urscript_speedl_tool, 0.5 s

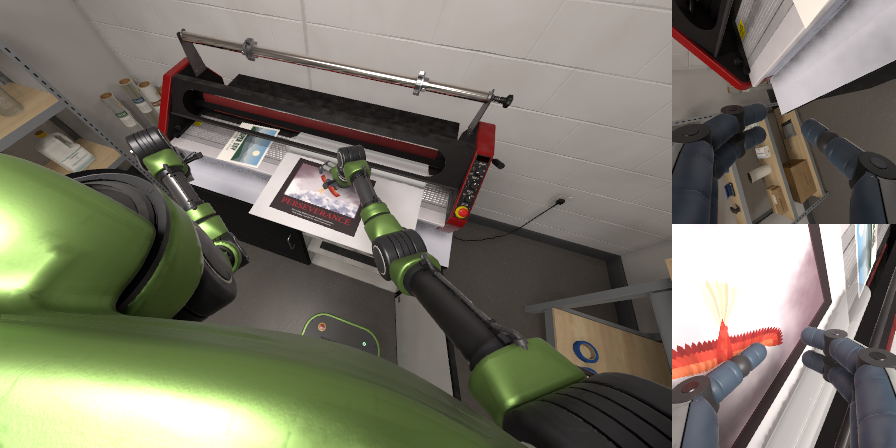R -38 717 606, -52 63 58, -42 -78 47, 30, tips 0 -24 146, 12 23 147, -12 23 147. L -549 610 569, -41 61 67, 32 79 -52, 30, tips 0 24 145, 12 -23 147, -12 -23 147. Camera 1752, 0 88 47, 100 0 0

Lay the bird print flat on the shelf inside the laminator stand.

speedl(in_tool([0.135, -0.039, -0.048, 0.00, -0.02, 0.01]), a=5) # right
rq_move(188) # right
set_thumb([0.000, 0.000, 0.000]) # right
set_index([0.000, 0.000, 0.000]) # right
set_middle([0.000, 0.000, 0.000]) # right
speedl(in_tool([-0.001, 0.000, -0.001, 0.00, 0.00, 0.00]), a=5) # left
rq_move(196) # left
set_thumb([0.000, 0.000, 0.000]) # left
set_index([0.000, 0.000, 0.000]) # left
set_middle([0.000, 0.000, 0.000]) # left
